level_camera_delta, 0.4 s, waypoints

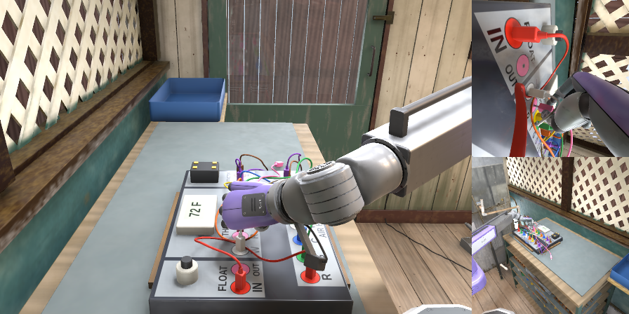R 14 381 580, 1 64 77, -100 0 1, 0, tips 16 41 122, 15 65 123, 7 33 75, -8 29 68, -17 31 61. Base. Camera 467, 0 40 92, 100 0 0

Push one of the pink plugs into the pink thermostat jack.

R500501502465500500501t500506498i500495499m500500500r500500498l501500500
